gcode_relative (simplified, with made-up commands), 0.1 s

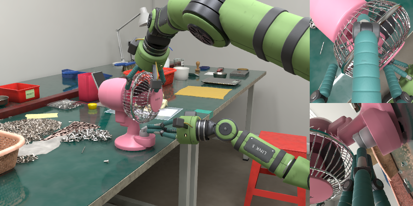R 634 -193 65, 98 15 -9, -8 -6 -99, 2. L 652 -168 214, 51 -44 -74, -43 -88 22, 85. Camera 176 671 393, 44 -86 -24, -89 -46 1

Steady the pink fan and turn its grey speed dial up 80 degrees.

T1 G91 G1 X3.8 Y-6.9 Z0.1 A0.0 B0.0 C0.0 S0.5
T2 G91 G1 X0.0 Y0.0 Z0.0 A0.0 B0.0 C0.0 S83.1
